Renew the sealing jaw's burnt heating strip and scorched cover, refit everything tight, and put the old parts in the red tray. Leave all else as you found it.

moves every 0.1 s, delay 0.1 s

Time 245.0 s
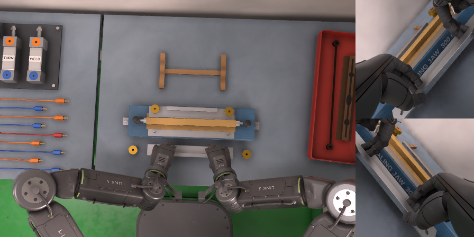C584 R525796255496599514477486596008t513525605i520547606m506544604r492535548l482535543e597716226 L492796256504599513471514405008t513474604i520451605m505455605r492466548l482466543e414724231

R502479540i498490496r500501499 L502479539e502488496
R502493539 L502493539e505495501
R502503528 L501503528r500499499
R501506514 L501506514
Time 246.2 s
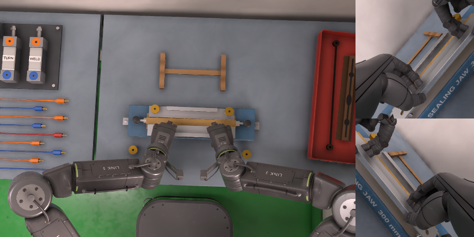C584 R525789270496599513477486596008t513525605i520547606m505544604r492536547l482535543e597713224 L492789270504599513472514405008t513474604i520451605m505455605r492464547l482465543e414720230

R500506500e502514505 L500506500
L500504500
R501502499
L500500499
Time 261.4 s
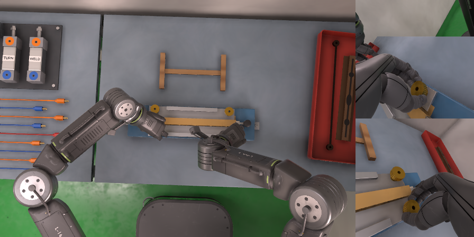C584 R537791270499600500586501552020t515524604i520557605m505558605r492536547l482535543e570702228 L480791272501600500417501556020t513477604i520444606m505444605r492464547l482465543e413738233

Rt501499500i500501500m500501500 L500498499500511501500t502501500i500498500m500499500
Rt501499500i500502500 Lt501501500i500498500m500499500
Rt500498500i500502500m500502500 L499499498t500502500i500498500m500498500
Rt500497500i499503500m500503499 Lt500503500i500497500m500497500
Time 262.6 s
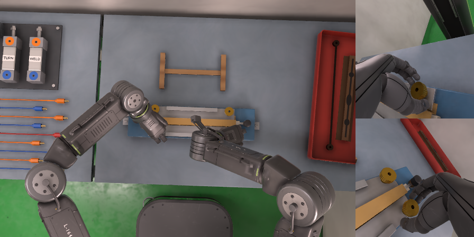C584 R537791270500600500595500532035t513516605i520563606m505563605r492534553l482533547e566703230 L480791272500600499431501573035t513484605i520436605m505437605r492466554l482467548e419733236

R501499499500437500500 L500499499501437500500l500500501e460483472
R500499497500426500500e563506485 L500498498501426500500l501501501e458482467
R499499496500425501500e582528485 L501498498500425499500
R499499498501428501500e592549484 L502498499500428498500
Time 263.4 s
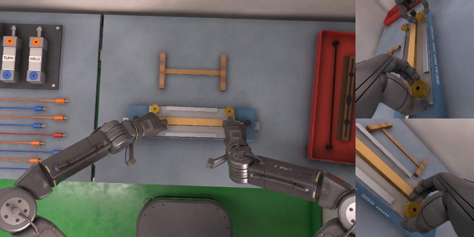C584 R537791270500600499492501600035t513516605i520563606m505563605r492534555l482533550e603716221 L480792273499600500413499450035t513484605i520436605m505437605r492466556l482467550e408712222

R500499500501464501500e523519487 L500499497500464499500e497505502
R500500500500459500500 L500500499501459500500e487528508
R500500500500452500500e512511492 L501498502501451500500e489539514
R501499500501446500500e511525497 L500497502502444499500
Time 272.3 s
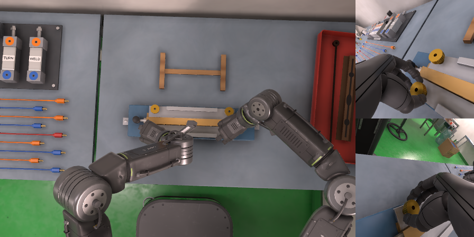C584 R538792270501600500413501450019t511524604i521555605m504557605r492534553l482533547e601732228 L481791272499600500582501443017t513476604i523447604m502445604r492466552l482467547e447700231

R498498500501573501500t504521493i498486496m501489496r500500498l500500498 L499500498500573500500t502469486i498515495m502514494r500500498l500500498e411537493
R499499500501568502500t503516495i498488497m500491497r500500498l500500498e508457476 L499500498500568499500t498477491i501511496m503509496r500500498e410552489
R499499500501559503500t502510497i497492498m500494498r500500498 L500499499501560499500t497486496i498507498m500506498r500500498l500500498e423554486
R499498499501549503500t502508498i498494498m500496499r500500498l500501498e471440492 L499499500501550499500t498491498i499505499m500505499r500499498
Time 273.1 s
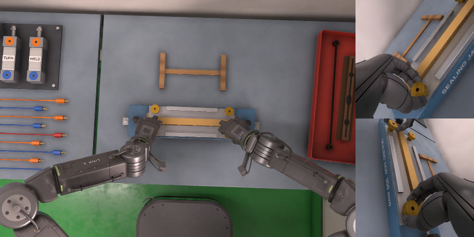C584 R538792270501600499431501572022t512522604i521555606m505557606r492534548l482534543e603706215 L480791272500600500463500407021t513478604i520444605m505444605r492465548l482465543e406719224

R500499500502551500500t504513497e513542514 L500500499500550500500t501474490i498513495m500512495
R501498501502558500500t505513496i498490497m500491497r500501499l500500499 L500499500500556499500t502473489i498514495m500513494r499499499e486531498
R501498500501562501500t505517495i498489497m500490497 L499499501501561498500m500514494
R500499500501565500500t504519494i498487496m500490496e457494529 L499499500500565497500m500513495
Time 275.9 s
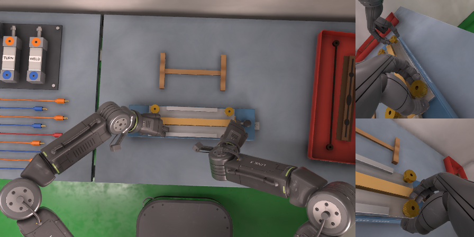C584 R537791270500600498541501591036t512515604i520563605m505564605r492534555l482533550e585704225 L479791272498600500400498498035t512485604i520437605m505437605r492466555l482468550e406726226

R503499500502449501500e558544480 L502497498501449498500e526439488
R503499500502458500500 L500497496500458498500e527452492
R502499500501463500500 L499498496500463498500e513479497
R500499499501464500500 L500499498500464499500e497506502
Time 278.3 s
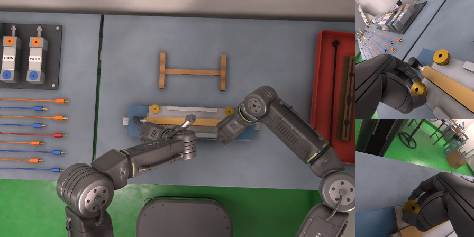C584 R538792270500600500427500432019t514524604i519556605m503554605r492534552l483533547e597734231 L480791272499600500593501463020t513477604i519444605m504444605r492466552l483467547e450703233

R500499498500499500500t499520493i499490497m500490496r500500498 Lt501476491i499510497m500511495r500500498
Rt498514496i498493498m500493498r500500498l500500498 Lt501478492i498508497m500510496r500500498l500499498
Rt498510497i499495499m500495498r500500498 Lt501481494i498507498m500509497r500499498
R499499499t499507498i499497499m500496498r500501498l500501498 Lt500482494i499506498m500508497
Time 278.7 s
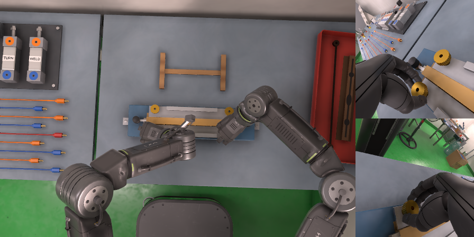C584 R538792270500600500427500431020t513522604i520555605m505556605r492534549l482533545e597734231 L480791272499600500593501463020t513478604i520445605m505445605r492467550l482467545e449703233

Rl500501499 Lt501480493i499507498r500499499l500499499
R499499499500510500500t500512497i499494499m500493498 L498499499500509500500t501477492i499509498m500510496r500499499
R499499499500532500500t501520494i498490498m500490497r499501500l500501500e521493485 L498499500500532500500t502474490i498510497m500512495
R499499499501555500500t503529488i498485495m500485494 L498499500500555500500l500499499
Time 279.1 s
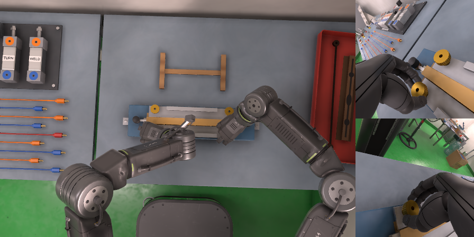C584 R538792270500600500426500433022t512522604i520556605m505556605r492535548l482534543e597734231 L480791272499600500592501462021t512478604i520445605m505444605r492465548l482466543e449703233

R499499499500571500500t503528489i498486495e539480466 L498499499500571500500t501474490r499499499e446497488
R499499500500576500500t503524491i498488495m500487494r500501499 L498499498500576499500i499509497m500511495e421519490
R499499500500574501500t504521493i497490496m500488495 L499499498500575499500e407541490
R498499500501569501500t504518494i497491497m499489496l500500499 L498499499501570499500e408556487
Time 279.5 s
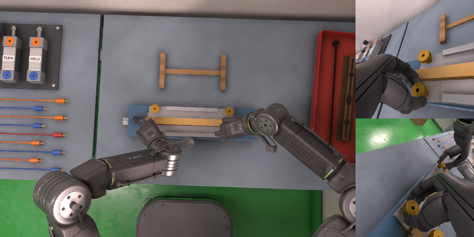C584 R538792270502600500400502494020t511523604i521555605m505556605r491536548l482535543e608728222 L480791272499600499548500412021t512478604i519445605m505445605r491464547l482465542e434702230

R499499499501558502500e476433486 L498499499502559499500e426553484
R500498498501547502500m499491497e472446492 L497499500502549500500t502474490i499512496m500513494r500499500
R501499498500539502500t501522493e482470496 L498499500502541500500t502473489m500514494e464528484
R500499498500536501500e498497500 L499499500501538500500i498513496
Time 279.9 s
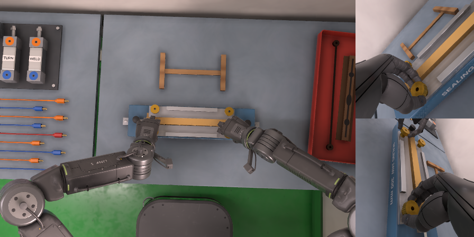C584 R538792270501600500420501560020t513522604i520555605m504555605r491536547l481535543e604709216 L480792272500600500480500402020t512477604i520444605m505444605r491464547l482465542e409717225

R499499498500539501500i498489497m501490496e511521504 L499499499500539499500e480513488
R499499500501546501500m501488495e515537510 L499499499500546499500
R500499500501554501500t504522492i498488496m500486494e506537517 L499499500500552499500e487518495
R501498500501560500500 L499499500501558499500e489534501
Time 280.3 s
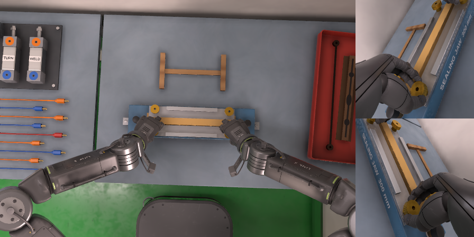C584 R537792270500600499453501588020t511523604i520556605m505557605r491536547l481535542e606711216 L480792272499600499439499421020t512477604i521444605m505444605r491464547l482465542e402722221

R500499500501563500500m499487495e468505528 L498499500501562498500
R500499499501567500500e448485529 L498499500500567498500
R499499499500571499500e426467526 L499499500500572498500
R500499499500572499500e413457518 L500499500499573497500t501476490
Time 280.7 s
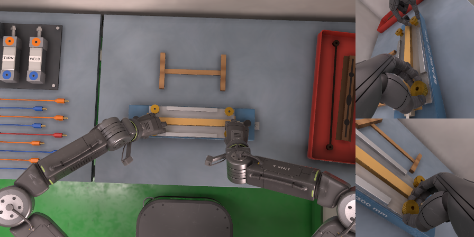C584 R538792270499600499519501598020t513523604i520556605m504556605r491536547l481535542e598715224 L480792272498600500403498475020t512476603i521443605m505443605r491464547l482465542e401732223

R500499499500567499500e418464511 L500499499499568497500
R500498499501560499500e435480508 L500499499499561498500e542503529
R500499499500550499500t501516495i499492498m500492497e450491506 L500499498500551499500t501484495i498509497m500510496e543482524
R500499499500533499500t500504499i500498499m500498499 L500498499500534499500t502496499i500502499m500503499
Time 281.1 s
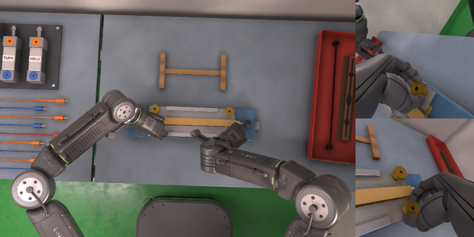C584 R538792270499600500582501558020t513523604i520556605m504555605r491536547l481535542e573703229 L479792272500600499413500549020t510475603i521444605m505443605r491464547l482465542e411739232

Rt500499500i500501500m500501500 Lt502501500i500499500m500499500e520482508
Rt500499500i500502500m500502500 Lt502501500i500498500
Rt501499500i500502500m500502500 Lt501501500i500498500m500499500
Rt501498500i500503500m500502500 Lt500502500i500497500m500498500
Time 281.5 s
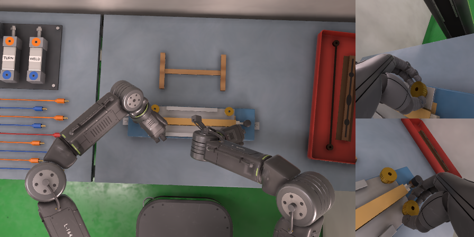C584 R538792270500600500595500532024t512521604i520557605m504557605r491536547l481535542e566703229 L480791272501600499431501573024t511478604i521442605m505441605r491464547l482465542e419733236

Rt500495500i499506500m500505500r500500501l500500501 Lt500506500i500495500m500495500r500500501l500500501
Rm501504500r500497503l501498504 Li500497501m501495500r500502505l501502504
Ri500502500m501503500r500498505l500499503 Lt501504501m501498500r500501503l500501503
Rr500499503l501499505 Li499500500r500502505l501502505
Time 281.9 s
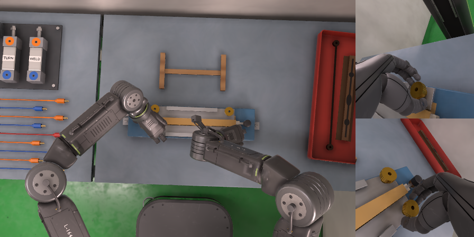C584 R537792270500600500595500532033t513517604i520563605m504562605r492535548l482534544e566703230 L479791272501600499431501573033t511482604i521437605m505436605r491464549l482465544e419732236

Rr500500502 Lm500501500r500500503l500500503
Rr500500502l501499503
R501499499500493500500 L501499499500493500500r500500502l500500501
R501498499500471500500r500500502l500500501e513491492 L501498499500470501500r500501502l500500501
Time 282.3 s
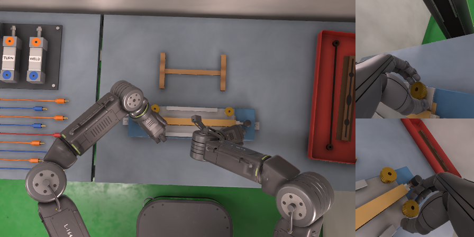C584 R537792270500600500595500532035t513516604i520563605m505563605r492534552l482533549e566703230 L479791272501600499431501573035t512484605i520437605m505436605r491465553l482466548e419732236

R501497499500447500500r500500502l500500501 L500498499501447501500r500500501
R500497498500430500500e554498485 L500498498501430500500r500500501e456483468
R499498496500425501500r500500502e580522487 L500498498501425499500l501500501e459481466
R499499497501427501500r500500501e592544487 L501497498500427498500
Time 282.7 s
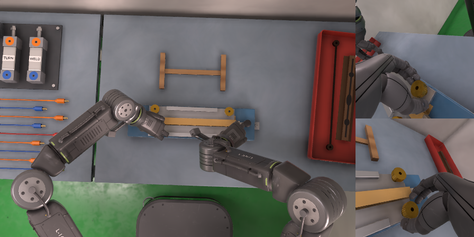C584 R538791271500600499571501571035t513516604i520563605m505563605r492534554l482533550e573700226 L479791272499600500406499534035t512484605i520437605m505436605r491466555l482466549e410729230

R501499499501432501500e590557483 L503498499500432498500
R503499500502442501500e571550480 L503498499501442498500l500501500
R504499500502452501500 L502498498501452498500e529440490
R503499500502459501500e534525482 L500497497500459498500e523460494
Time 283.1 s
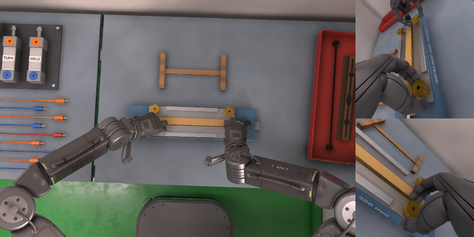C584 R537791270500600498500502600035t513516604i520563605m505563605r492534555l482533550e601714222 L480792273499600500409499458035t512484605i520437605m505436605r491466555l482467550e406716222

R501499500502463501500e525519485 L499498497500463498500e506490498
R500499500501462500500 L500499498500462499500e492515504
R500500499500456500500e512507491 L501499500501456499500e486534510
R500499500500450500500e512518494 L500498502502448500500e494537517
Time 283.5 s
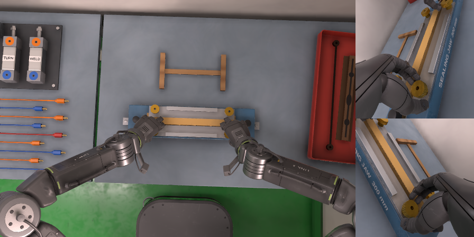C584 R538791270500600499456501590035t513516604i520563605m505563605r492534555l482533550e611720216 L480791271499600499436499423035t512484605i520437605m505436605r491466555l482468550e410708221

R500499501501444501500e513540500 L499497502502442500500
R500499501501439501500e508551507 L500497501502438500500
R501499500501435501500 L501498500501435500500e550489526
R501499499500429502500 L502499499501430500500e573469522
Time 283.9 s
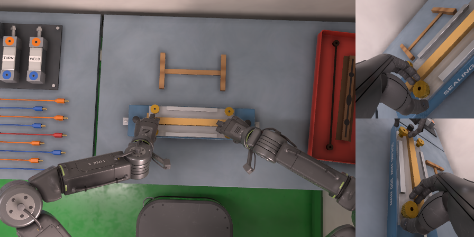C584 R538791270502600499413502550035t513516604i520563605m505563605r492534555l482533550e614730216 L479791272500600500492500400035t512484605i520437605m505436605r491466555l482468550e411716226

R499499498500426502500t500503500i500497500m500497500 L500500499500427501500t500496500i500503500m500504500e590456514
R498499498500430503500t500505500i500496500m500495500e463515534 L499499499501430501500t500494500i500504500m500505500e589460506
R498500497500436502500i500496500e459501533 L499499499501436502500i500504500m500505500e573477504
R498500498500446501500t500504500i500496500m500495500e457482528 L499499499501446501500t501500500i500504500m500505500e557489502
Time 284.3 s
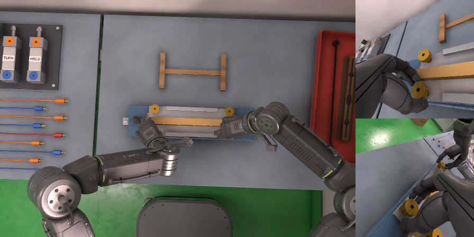C584 R538791270501600500404501474030t513518604i520560605m505560605r492534555l482533550e608739224 L480792272500600499565499424029t512481605i520440605m505440605r491466555l482468550e436705232

R498499498500464500500t500504500i500501500m501500500 L500499499500464501500t501500500i500504500m500504500
Rm500501500e480484511 Lt501491498i500502500m500503499
Rt501513497i499494499m500494498 L500499499t503474492i499509498m499509496r500500498l500499499
R499499499501506499500t503531487i498483495m499484493r500500498l500500498 L499499499500506500500t505461482i498516494m499516492l501500498
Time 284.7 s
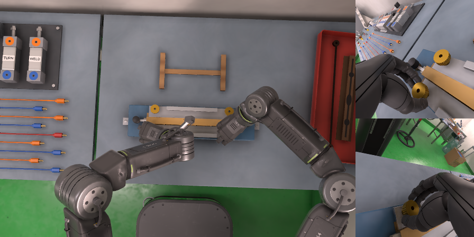C584 R538792270499600500426500432026t513521605i520559605m506559605r492534555l482533550e597735231 L480791272499600500592501462024t512481605i520444605m505444605r491466555l482468550e450702233

R499499499501529500500t506544474i497476491m499477489l501500498 L498499500500529500500t506459479i498519492m499519490r500500498l501500498
R499499499500553500500t505543474m499477489r500500497 L498499500500553499500t507461479r500500498l501500498
R498499500500570500500t504541475i497478491m500477489l501500498e540487467 L498499500500570499500t507462481i497518493m500518492r500500498l501500498e445499490
R498499500500575500500t500534482i498481493m502481491r500500498 L499499499500576499500t508466485i497514495m501514494r500500498e421520492
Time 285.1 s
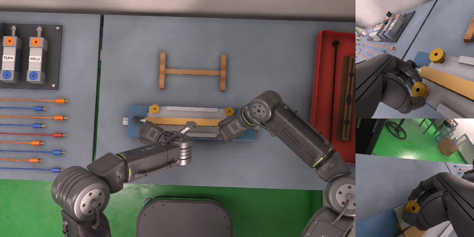C584 R538792270500600501412501452017t516525604i520555605m502556604r492534553l483533548e602733227 L480791272499600500581501441019t510477604i521446604m504446604r492466553l482467548e446701231

R498499500500572501500t500533483i497482493m501481491r500500498l500500498 L500499499500573499500t507473490i497511497m501510496r500500498l500500498e409540492
R498499500501567502500t498527488i496487496m501485494r500500498l500500498 L500499499501568499500t505480494i498508498m501507498r500500498l500500498e410554488
R498499501501558502500t496519493i497492498m503489496r500500498e482436486 L500499500501559499500t503487497i498506499m501504499r500500498e427550485
R500498500501548502500t495513496i498496499m501493498r500500498l500501498e468435493 L499500500501549500500t502491498i498505499m501503499r500500498l500499498e445542484
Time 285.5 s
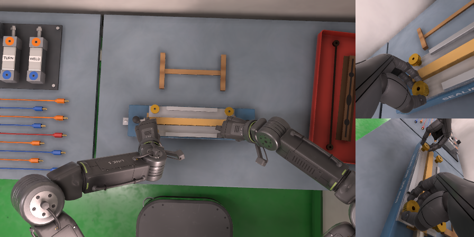C584 R538792270502600500405502531018t516524604i521554604m504555604r492534551l482533546e611723218 L480791272500600499513499401020t512477604i521443605m504445605r492466551l482467545e420710228

R501499499500540502500t495510497i499499500m500496499r500500498e471452497 L499500500501541500500t501493499i499504499m501502499r500499498
R501499499500536501500t496508498i499501500m500497499r500501498e488482499 L500500500501537499500t501496499i499503499m501501499r500499499l500499500
R501500500500537500500t498509498i499499500l500501499e505511503 L500500499500537499500t500493498i499506498m501503499r500499500
R501499501501543500500t501514496i499496499m500491497e514532508 L500500499500543500500t499489497i499509498m501506498e488504490
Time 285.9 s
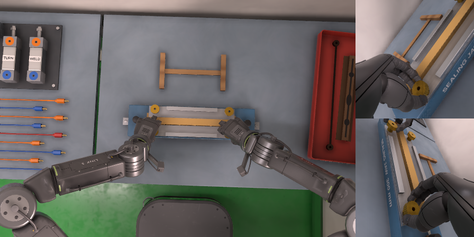C584 R537792270500600499432501573021t511522604i520555605m505557605r492534548l482534544e603707216 L479791272500600500462500408022t514478605i520442606m505444605r492466548l482466544e405720223

R501499501502550500500t503522493i499490497m500487495r499501500e511541514 L501500499500549500500t500482495i498512497m500509497r500499500e488514495
R502498501502556500500t505530488i498486495m499483493 L501499499501554499500t502473489i498517494m500514494e486534499
R502499500501560500500t505530487i498486495m499483493r500501500 L500499499500559499500t503472488i498518494m500515494r500499499l500499499e490551506
R501499500501564500500r500501499e457493529 L499499499500563499500t503473489i498517494m500514494
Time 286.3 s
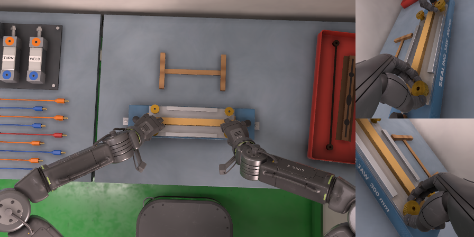C584 R537792270500600499477501597020t511523604i520555605m506557605r491535548l482534543e606717219 L480792272499600500421499439020t512477604i520443605m505445605r492465549l482466544e401724221

R501499499500569500500t503528489i498487496m499484494e434471527 L500499498499570499500t503475491i497516495m499513495r499499499
R501499499500573499500t503526490m498485494r500501499l500501499e415455521 L500499497499574498500t502479492i497514496m499511496
R501499498500569499500t502524491i498489496m498487495e411455512 L500499497499571497500t502482494i497512497m500510497r500500499e538518531
R501499498501562498500t502520493i498491497m499489496e424470507 L500499497499563498500t502485495i498511497m501508497e542505530
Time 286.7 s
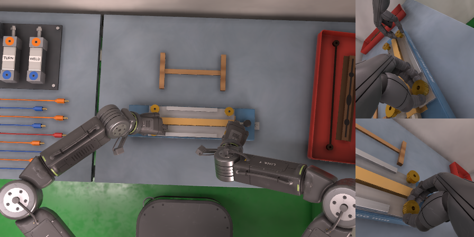C584 R537792270498600498550502587020t513523604i521555605m506557605r492536547l482535543e588710227 L480792273498600500400498508019t512475604i520442605m505444605r491464548l482465543e404737227

R501498498501555499500t500515495i498493498m500491497 L501500496499556499500t502489497i499509498m500507498e546485527
R501499498501540499500t500507499i499497500m500496499 L500499497499540500500t501495499i500504499m500504499e538477519
R501499498500523500500t499500500i501500500m500501500 L499499497500524501500t501500500i500499500m500501500r499500500
Rt500499500i500501500m500501500 Lt501500500i500498500m500499500
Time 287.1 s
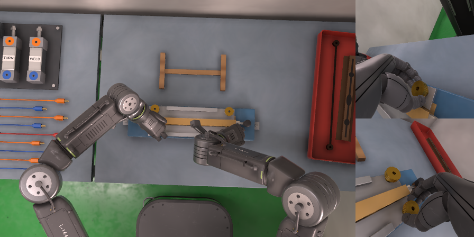C584 R537792271500600500592500539021t514522604i521556605m505557605r492536547l482535542e568703229 L480792273502600499425501566021t511477604i520442605m504444605r492464547l482465543e416736235

Ri500502500m500502500 Lt501500500i500498500m500498500
Rt500499500i500502500m500502500 L499499498t501501500i500497500m500498500
Rt499496500i500504500m500504500r500500501l500500501 Lt501504499i500495500m500496499r500500501
Rt499494500i499506500m500506500l500498502 Lt501507500m500495499r501502502l500500502
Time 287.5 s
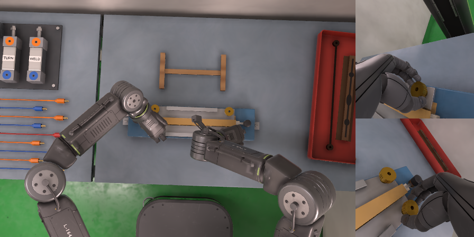C584 R538792270500600500595500531025t514520605i521558605m505559605r492536547l482535542e567704230 L479792272501600500431501573026t511478605i520439605m504441606r491464547l482465543e419733236

Ri499504500m500503500r500498505l501498505 Lt501506500i500499500r501502505l500501503
Rt499498500r500499503l500499503 Lt501503500m501499500r500500504
Rr500499505l501498503 Lr500500503l501503503
Rr500499504l500499503 Lr500500502l501502503
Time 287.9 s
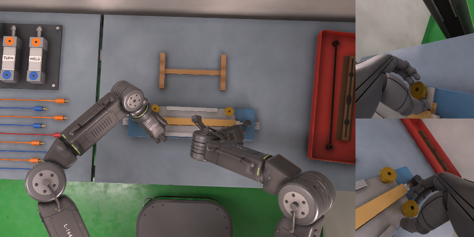C584 R538792270500600500595501532035t513515605i520563605m505563605r492535551l482534546e567704230 L479791272500600500431501573036t512484604i520436606m505436605r492466551l482466546e419733236

Rr500499504
Rr500500502l500501502 Lr500500502
Rr500500501 Ll500500501
hold
Lr500500501
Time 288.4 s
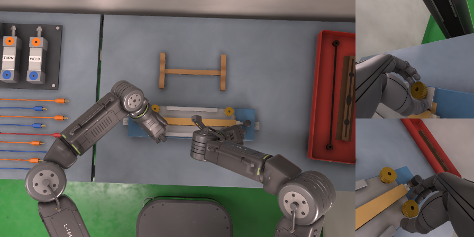C584 R538792270500600500595501532035t513515605i520563605m505563605r492534555l482533550e567704230 L479791272500600500431500573035t513484604i520437606m505437605r492466555l482468549e419733236

Ll500499501
hold
L502500498
hold
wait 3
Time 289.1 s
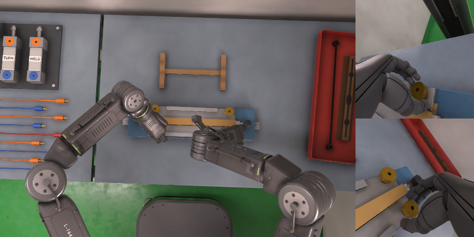C584 R538792270500600500595501532035t513515605i520563605m505563605r492534555l482533550e567704230 L480792272500600500431500573035t513484604i520437606m505437605r492466555l482467550e419733236

R500498499501475500500 L500498499500475500500e484495491
R501497499501450500500 L500497499500450500500
R500497498500431500500 L500497499500430500500e457481469
R499497496500424500500e570512484 L500497498500424500500
